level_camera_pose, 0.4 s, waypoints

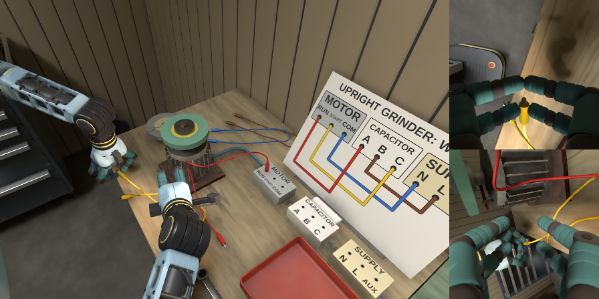R -138 533 402, -29 47 83, 7 88 -47, 32, tips 19 -24 131, 19 24 131, -19 24 131, -19 -24 131. L -319 610 507, -10 99 9, 62 -1 79, 0, tips 19 7 108, 19 -7 108, -19 -11 109, -19 12 109. Base. Camera 1453, -1 72 70, 100 2 0
R466633351471547583507588453032t500500500i500500500m500500500r500500500 L420653377490599509562499579000t500500500i500500500m500500500r500500500 B500500500

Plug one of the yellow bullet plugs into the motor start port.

R465634352471547583507588453032 L430636369494600507545496589000t500500499i500501499m500503498r500497498
